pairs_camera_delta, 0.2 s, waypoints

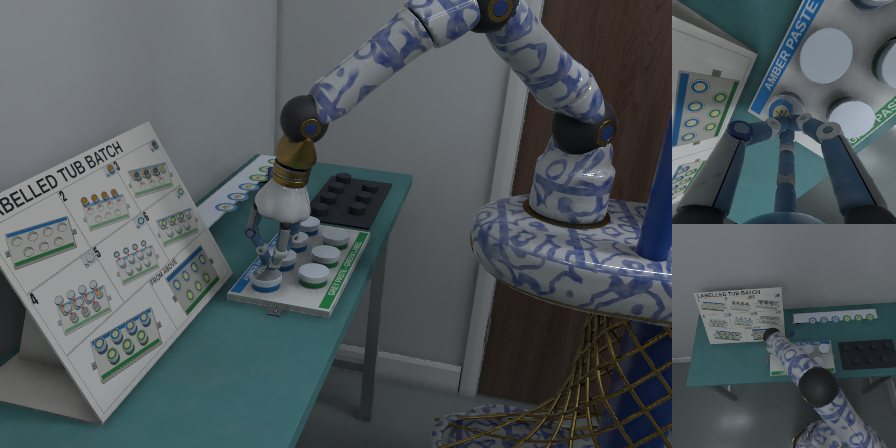R -112 59 1130, -26 86 44, 94 33 -10, 0, tips 0 -2 144, 5 7 146, -5 7 146. Base. Camera 578, 6 -91 -40

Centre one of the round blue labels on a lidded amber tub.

position x=-1 y=+2 z=+2 rotation rx=-2.3 ry=+2.6 rz=-6.2 grip=+41 thumb thumb_x=+0 thumb_y=+24 thumb_z=-19 index index_x=-32 index_y=-22 index_z=-34 middle middle_x=+32 middle_y=-23 middle_z=-35 | base forward=+0 left=+0 turn_left=+0.0
